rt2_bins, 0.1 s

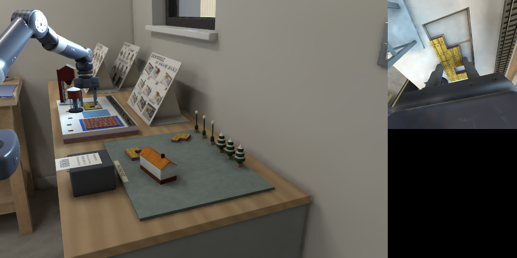R 456 442 53, 0 -16 -99, 100 0 0, 51. Base. Camera 303 -1121 452, 39 86 -33, 91 -40 1

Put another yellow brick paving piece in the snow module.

0 128 128 128 128 128 128 103 128 128 128
